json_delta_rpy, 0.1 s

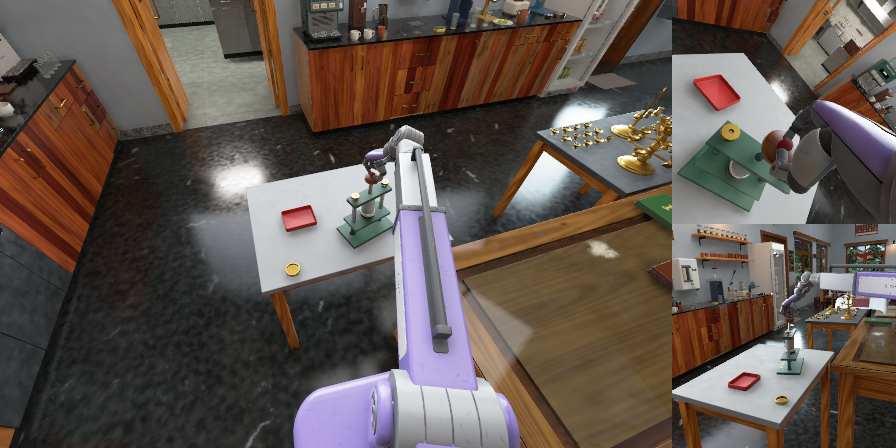R 762 -138 283, 0 -1 -100, 93 37 -1, 0, tips 18 34 104, 19 60 104, 7 32 73, -8 29 66, -17 31 58. Base. Head -12 49. Camera 33 154 920, 64 -14 -76, -21 -98 0

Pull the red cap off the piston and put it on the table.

{"arm": {"position": {"x": 0.7, "y": -0.2, "z": 11.1}, "middle": {"middle_x": 0.0, "middle_y": 0.1, "middle_z": -1.7}, "ring": {"ring_x": 0.1, "ring_y": 0.1, "ring_z": -1.5}}}
